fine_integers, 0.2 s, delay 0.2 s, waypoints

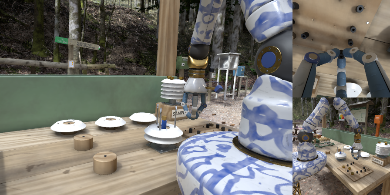R 435 -178 73, 1 0 -100, 26 97 0, 7, tips 0 -11 146, 10 6 146, -10 6 146. Camera -109 438 266, 80 -57 -16, -58 -82 4
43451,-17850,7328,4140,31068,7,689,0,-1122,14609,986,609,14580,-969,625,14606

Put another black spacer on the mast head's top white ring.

43003,-10260,12801,5886,30826,-36,0,0,112,13978,-496,-258,13644,435,-366,13705
